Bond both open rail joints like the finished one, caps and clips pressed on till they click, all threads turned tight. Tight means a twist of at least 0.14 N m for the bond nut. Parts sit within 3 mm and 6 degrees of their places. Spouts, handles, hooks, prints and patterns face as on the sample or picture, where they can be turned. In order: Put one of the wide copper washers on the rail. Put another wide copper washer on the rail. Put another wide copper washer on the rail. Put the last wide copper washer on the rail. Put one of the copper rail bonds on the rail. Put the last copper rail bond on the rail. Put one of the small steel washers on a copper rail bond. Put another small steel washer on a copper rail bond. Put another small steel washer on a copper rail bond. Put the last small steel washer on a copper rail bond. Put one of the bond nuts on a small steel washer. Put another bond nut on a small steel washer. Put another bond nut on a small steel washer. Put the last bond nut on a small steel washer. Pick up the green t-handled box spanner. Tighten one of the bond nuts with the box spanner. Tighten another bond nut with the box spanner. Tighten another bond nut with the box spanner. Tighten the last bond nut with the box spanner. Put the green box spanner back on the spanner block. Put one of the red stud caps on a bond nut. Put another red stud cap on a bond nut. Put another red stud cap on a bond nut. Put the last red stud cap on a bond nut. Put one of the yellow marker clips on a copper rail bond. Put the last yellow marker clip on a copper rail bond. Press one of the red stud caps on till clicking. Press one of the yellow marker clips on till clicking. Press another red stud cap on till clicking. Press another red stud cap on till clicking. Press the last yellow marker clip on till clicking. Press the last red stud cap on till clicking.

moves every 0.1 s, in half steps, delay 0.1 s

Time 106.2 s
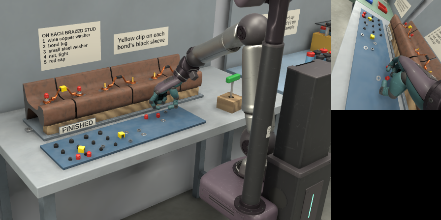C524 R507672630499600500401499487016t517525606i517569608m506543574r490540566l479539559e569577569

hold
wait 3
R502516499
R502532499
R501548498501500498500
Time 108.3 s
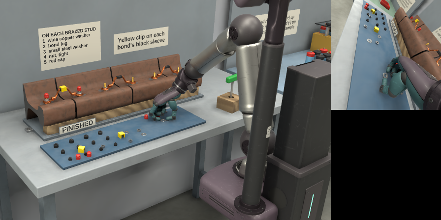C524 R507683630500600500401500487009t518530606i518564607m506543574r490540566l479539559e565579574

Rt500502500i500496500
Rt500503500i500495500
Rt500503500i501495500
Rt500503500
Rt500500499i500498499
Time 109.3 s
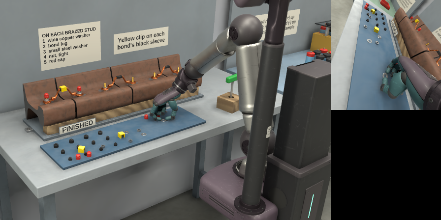C524 R507683630500600500401500487005t518532606i518561608m506543571r490540563l479539557e565579574

Rt500504498m500500497r500500497l500500498
hold
Rm500500497r500501497l500500498
hold
R504494499
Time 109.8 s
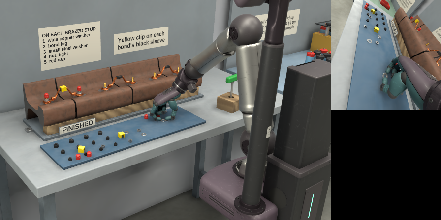C524 R507683630500600500401500487005t518532606i518561608m506544567r490540559l479540554e565579574

R504484499m500501499r500501499l500501499
R501462502500504500500
R496438505500510500500
R487416517500518500500
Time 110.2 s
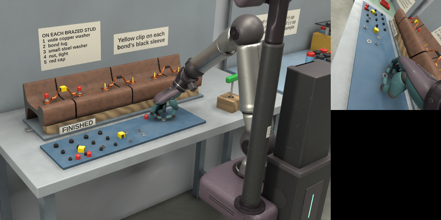C524 R507681630500600500401500488006t518532606i518561608m506544565r490542558l478541553e566578573

R477400529500522500500
R466398549500526500500
R456402562500526500500
R446416574500528500500
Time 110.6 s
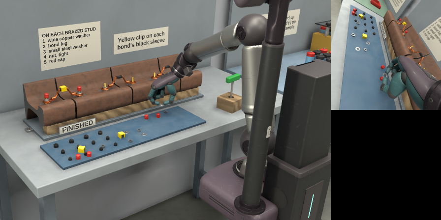C524 R504666634501600500400501499006t518532606i518561608m506544565r490542557l478541552e569577568

R439428583502528501500
R433442589502528501500
R430452595501528502500
R427464598501528502500e427534554
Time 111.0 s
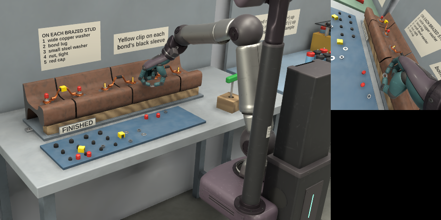C524 R494653647501600500401501515006t518532606i518561608m506544565r490542557l478541552e563579573

R427474598501526502500
R430488593500524500500
R437502582500522500500
R456518560502518501500
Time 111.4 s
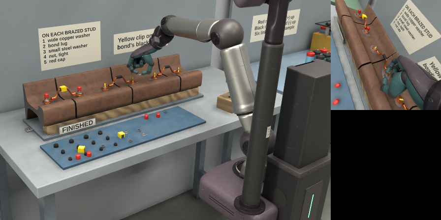C524 R482648664500600500405501530006t518532606i518561608m506544565r490542557l478541552e551585582

R476528535502512501500
R492524514
hold
Rt500503499i501495498
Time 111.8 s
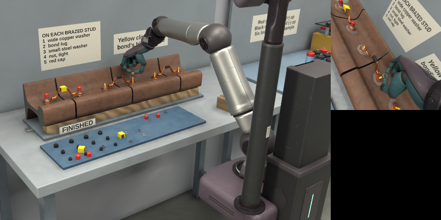C524 R476652672501600500407501538006t518532606i518561608m506545565r490542557l478541552e545590588

hold
hold
hold
hold
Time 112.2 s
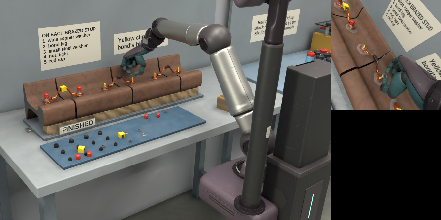C524 R476653672501600500407501538006t518532607i518560608m506545565r490542557l478541552e545590588

hold
R502508501499502502500
R502518501
R502528501
R502528499
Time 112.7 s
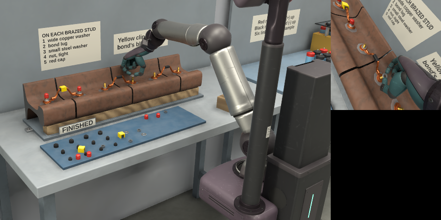C524 R475655672500600500408500538006t518532607i518560608m506545565r490542557l478541552e545590588

R504526499
R504520499
R502514501
hold
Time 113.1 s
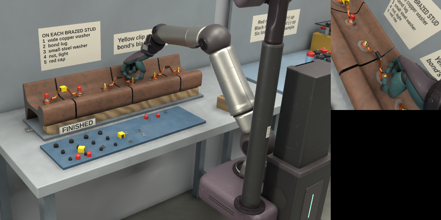C524 R476659672500600500408500539006t518532607i518560608m506545565r490542557l478541552e545590589

hold
R502498499
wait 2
Rt500502499i500498499
Rt500500499i500499500
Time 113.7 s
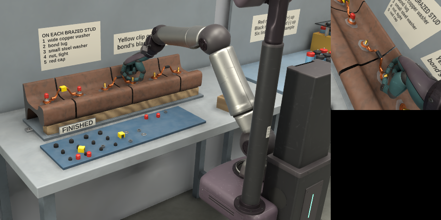C524 R476660672500600500408500539006t518532607i518560608m506545565r490542557l478541552e544591589

Rt500498500i500502500
Rt500495501i500505500
Rt499493501i499508499m500499502r500500502l500500502
Rt499495500i499506500m500499505r500498503l500500503
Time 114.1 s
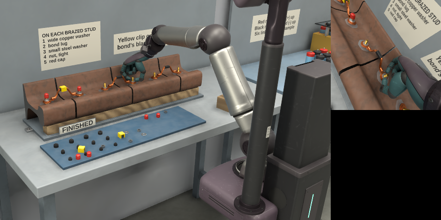C524 R476660672500600500408500539011t518528607i518564608m506544565r490542558l478541553e544591589

Rm500500506r500499506l500499503
Rt500500499m500500506l500500503
Rm500500504r500500504l500500502
Rm500500503l500500502
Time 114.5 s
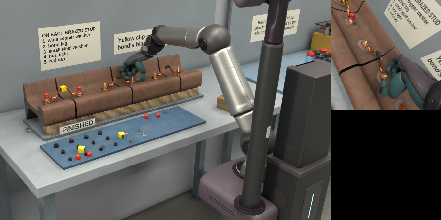C524 R476660672500600500408500539016t517525607i517568608m506544572r490541563l478540556e544591589

Rr500500502
Rl501499502
Rl501499502
hold
R502496499
R502478499
R503458497
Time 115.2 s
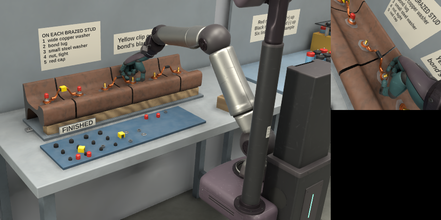C524 R476660672500600500408500539016t517525606i517568608m506544574r490541566l479539560e544591589

R502438478
R502434455
R500446417
R500466390
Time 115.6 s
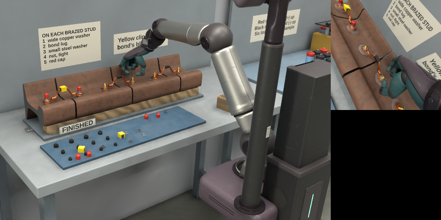C524 R476652669500600500408500539016t517525606i517568608m506544574r490541566l479539560e546588586

R499490371
R500508365
R501522363
R500530365
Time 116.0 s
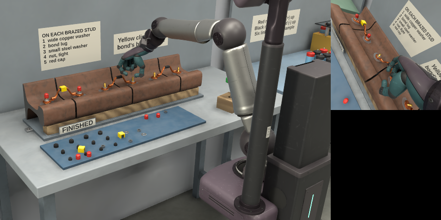C524 R475648650500600500408500539016t517525606i517568608m506544574r490541566l479539560e554581573

R500536367
R499542369
R501548371
R500554375
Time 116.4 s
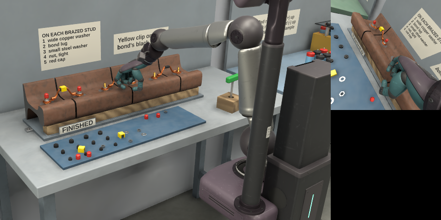C524 R475654627500600500408500539016t517525606i517568608m506544574r490541566l479539560e564577563

R501562384
R500568396
R502566426
R502558457
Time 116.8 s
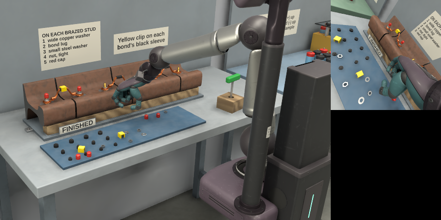C524 R474664608500600500408500539016t517525606i517568608m506544574r490541566l479539560e570576558

R503538482
hold
hold
hold
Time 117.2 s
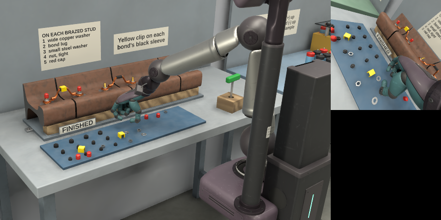C524 R474672602500600500408500539016t517525606i517568608m506544574r490541566l479539560e569576558

hold
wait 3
R502516501
R504532501e480502498
R504548501
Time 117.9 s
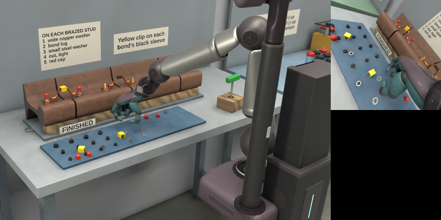C524 R474673602500600500408500539016t517525606i517568608m506544574r490541566l479539560e568576558

R504550501
R504544501
R504534501
R502520501
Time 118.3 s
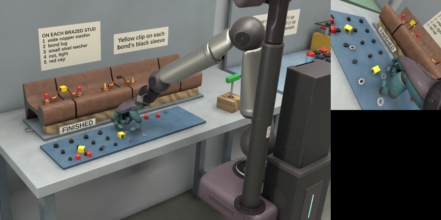C524 R474681602500600500408500539016t517525606i517568608m506544574r490541566l479539560e563577559

hold
hold
hold
Rt500505500i500495500
hold
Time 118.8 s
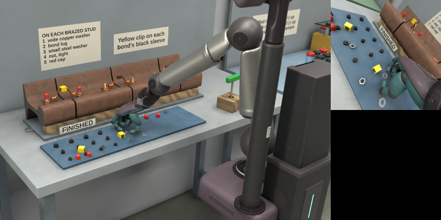C524 R474683602500600500408500539016t517525606i517568607m506544574r490541566l479539560e562578560

hold
Rt500502500i500495500
Rt500502500
Rt500498500i500496500
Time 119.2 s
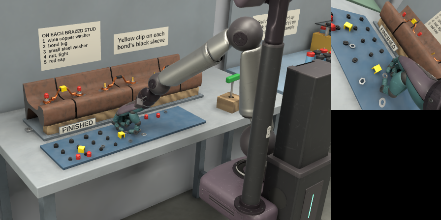C524 R474683602500600500408500539008t517530606i518563607m506544574r490541566l479539560e562578560

Rt500497500i500496500
Ri500496500
Rt500498500i500495500
hold
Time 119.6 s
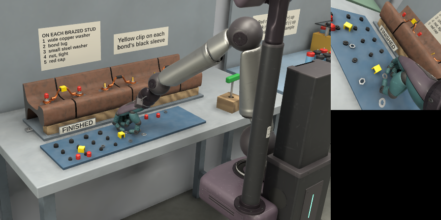C524 R474683603500600500408500539009t517528606i518559608m506544574r490541566l479539560e562578560

Ri500495500
Ri500495500
R505502497500500500500
hold
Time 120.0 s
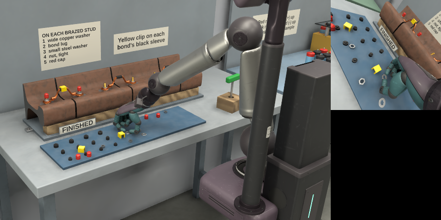C524 R474683603500600500408500539008t517527606i519555608m506544574r490541566l479539560e562578560

Rt500503499i500498498r500500499l500500499
Rt501505499i501497498m500500497r500500497l500500497
hold
R502502499i501495498m500500497r500500497l501500497
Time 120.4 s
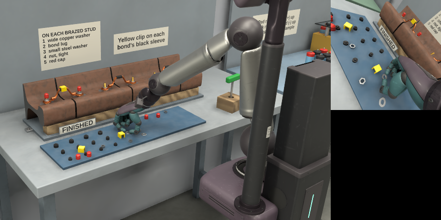C524 R474683602499600500408499539007t517528607i519556608m506544572r490541564l479539558e562577560

Rm500500497r500500497l501501498
Rt500502498m500500497l501501498
Rm500500497r499500497l500500498
hold
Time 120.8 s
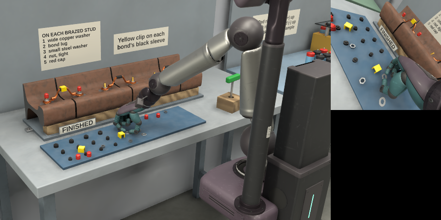C524 R475683602500600500408500539006t517529607i519557608m506544568r490540560l479540555e562577560

Rm500500497r500501498l500501498
R502494499
R502482501
R503458505m500501499r499501499
R506434516
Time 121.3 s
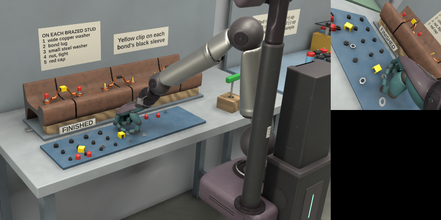C524 R475682602500600500408500539006t518529607i519557609m507544565r490541559l479541553e563577559

R512412539
R520402564i501495498
R527406589t499501498i500496498m500499501
R530416606m500499502r500500501l500499501
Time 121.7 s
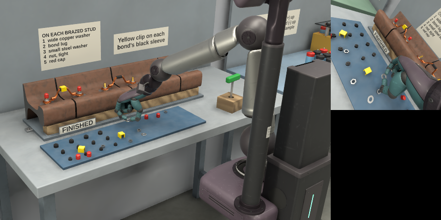C524 R476670607500600500408500539007t518529607i519557609m507545565r490542558l479541553e569576559

R534430617i501496498r500500502l500499502
R536440624t500501499m500500502
R537450629
R538456631
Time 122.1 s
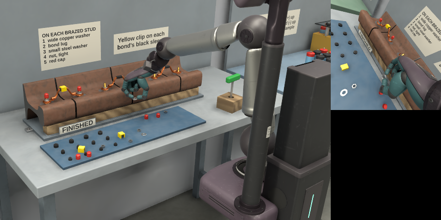C524 R481657626500600500408500539007t517529606i519557609m507544567r490542560l478540554e568576561

R537464633
R539470634e447520556
R539476634
R539480636
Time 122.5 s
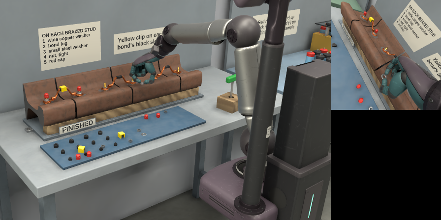C524 R487651648500600500408500539007t517529606i519556609m507544567r490542560l478540554e561579569

R539486636i500495497
R539490636
R538500631t500502499i501495497m500500499r500500499l501500499
R535508620t499503499i501494497m500500498r500500498
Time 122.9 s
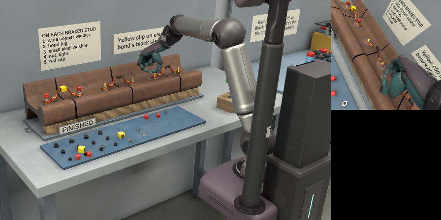C524 R493648671500600500408500539007t518528607i518556609m507544567r490542560l478540554e553584583

R527522589r500501498l500501498
R518528555i501495497
R509524526m500501499
Rt500501498i501496497
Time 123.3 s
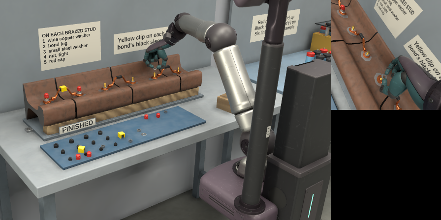C524 R497651688500600500408500539006t517529608i518556609m507544566r490542558l478541553e550591596

R501504502502500501500i501496498m500500501r500499501l501499501
Rm500499502
Rt499501499r500499502l501499502
Rm500500502
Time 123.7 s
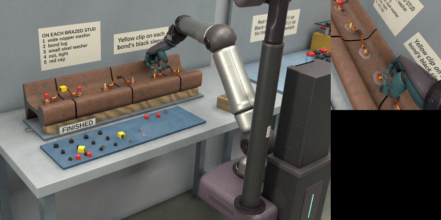C524 R498653689500600500408500539007t517528607i519556609m507544566r490542559l479540553e550592597

hold
R502498499
hold
hold
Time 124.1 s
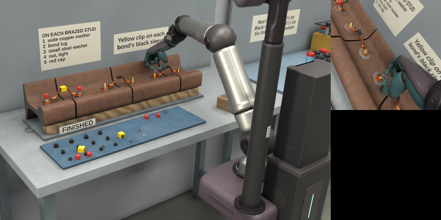C524 R498653689500600500408500539007t517528607i519556609m507544568r490541560l479540555e550592597

hold
R498508501
R495516503498498499500
R495526503
R499528502
R502528501
